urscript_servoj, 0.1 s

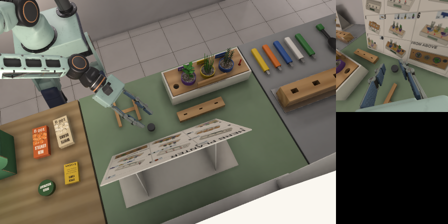R joints 33 62 69 136 26 -44 104, 496 292 80, 61 53 -59, 65 -76 0, 48. Torso joints 354. Base. Camera 871 300 891, -40 9 -91, 34 94 -5
servoj([0.5778, 1.0740, 1.1983, 2.3733, 0.4485, -0.7638, 1.8216])
rq_move(167)
set_torso([0.354])
set_base([0.000, 0.000, 0.0000])

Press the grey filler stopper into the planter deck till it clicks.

servoj([0.5770, 1.0947, 1.1882, 2.3691, 0.4135, -0.7685, 1.8163])
